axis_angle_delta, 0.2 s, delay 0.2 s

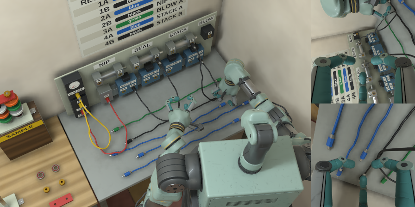R 578 -97 56, 2 2 -100, 92 38 3, 42, tips 0 -29 133, 25 15 132, -25 15 132. L 470 119 249, 93 -30 -21, -29 -26 -92, 41, tips 0 29 133, 24 -14 133, -24 -15 132. Base. Camera -430 302 1761, 51 -4 -86, -8 -100 -1

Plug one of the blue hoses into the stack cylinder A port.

right position: 0.2 0.1 -0.5; rotation: -0.38 0.67 0.64 2.3; gripper: 4.2; thumb: 0.0 0.0 0.0; index: 0.0 0.0 0.0; middle: 0.0 0.0 0.0
left position: 0.0 0.0 0.0; rotation: 0.80 -0.26 -0.54 0.1; gripper: 4.1; index: 0.0 0.0 0.0; middle: -0.1 -0.1 0.0
base: 0.0 0.0 0.0
